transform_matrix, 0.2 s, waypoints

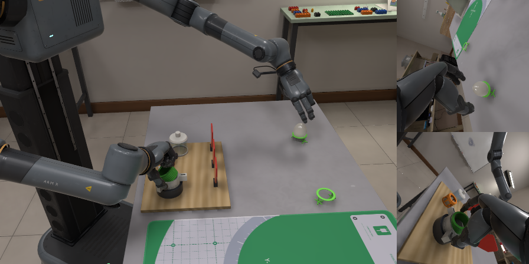R 466 -98 832, 21 36 -91, -32 91 28, 44, tips 17 5 124, 27 87 125, 6 44 75, -13 40 67. L 725 330 853, 37 23 -90, -59 81 -3, 62, tips 17 -8 124, 27 -86 125, 6 -86 125, -13 -40 67. Camera 888 -680 1426, -40 73 -55, 89 46 -4
right matrix: -0.925 -0.315 0.213 0.466 -0.226 0.905 0.360 -0.098 -0.306 0.285 -0.908 0.832; gripper: 0.044; thumb: 0.017 0.005 0.124; index: 0.027 0.087 0.125; middle: 0.006 0.044 0.075; ring: -0.013 0.040 0.067
left matrix: -0.719 -0.590 0.367 0.725 -0.544 0.806 0.231 0.330 -0.432 -0.034 -0.901 0.853; gripper: 0.062; thumb: 0.017 -0.008 0.124; index: 0.027 -0.086 0.125; middle: 0.006 -0.086 0.125; ring: -0.013 -0.040 0.067

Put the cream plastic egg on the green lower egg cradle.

right matrix: -0.882 -0.351 0.315 0.463 -0.244 0.911 0.333 -0.098 -0.404 0.217 -0.889 0.835; gripper: 0.043; thumb: 0.017 0.006 0.124; index: 0.027 0.088 0.125; middle: 0.006 0.044 0.074; ring: -0.013 0.040 0.066
left matrix: -0.719 -0.590 0.367 0.725 -0.544 0.806 0.231 0.330 -0.433 -0.034 -0.901 0.853; thumb: 0.017 -0.007 0.124; ring: -0.013 -0.040 0.066
